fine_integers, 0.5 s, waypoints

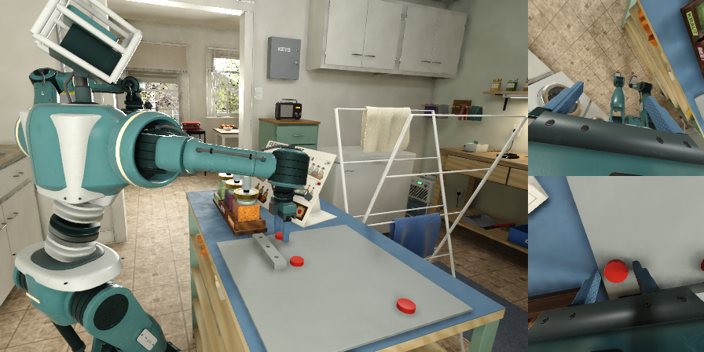R 421 -390 22, 0 0 -100, -64 -77 0, 58. L 352 221 288, 0 0 -100, 0 -100 0, 110. Base. Camera -436 -784 469, 85 46 -25, 49 -87 3
42111,-38971,2243,-29543,10647,88,5768,35226,22126,28773,31410,-4,3,11000,0,0,0

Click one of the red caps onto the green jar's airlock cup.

42053,-38983,2252,-29603,10668,-9,1708,35220,22127,28773,31410,-2,1,11000,-4,-4,0
